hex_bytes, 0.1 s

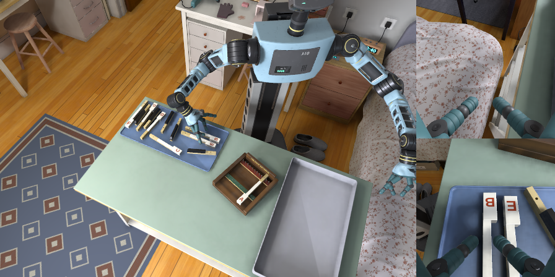R -9 1198 839, 64 72 -28, -41 0 -91, 112, tips 19 -88 119, 19 88 118, -19 17 131, -19 -17 131. L 784 1129 472, -8 69 -71, -99 0 11, 112, tips 19 88 119, 19 -88 119, -19 -17 132, -19 17 131. Base. Camera 1254, 0 83 55, 100 0 0

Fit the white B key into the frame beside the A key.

7E47FD820800800800000800800800800800800800800800800800800800800800800800800000800800800800800800800800800800800800800800800
